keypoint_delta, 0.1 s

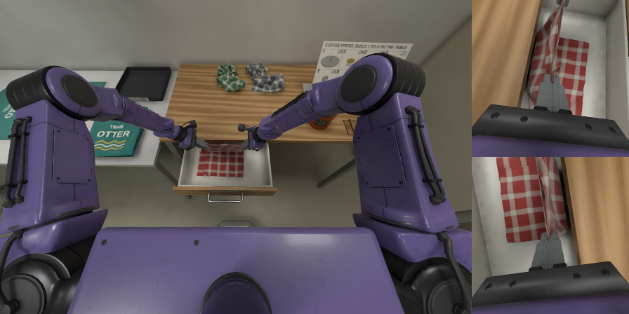R 43 652 403, -43 89 14, 1 -15 99, 3. L -148 649 406, 65 75 5, 0 7 -100, 3. Base. Head 0 62. Camera 1522, 0 88 47, 100 0 0

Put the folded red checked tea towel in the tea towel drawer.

R497514484503501505504503496 L497512484493505507492506498 B500500500
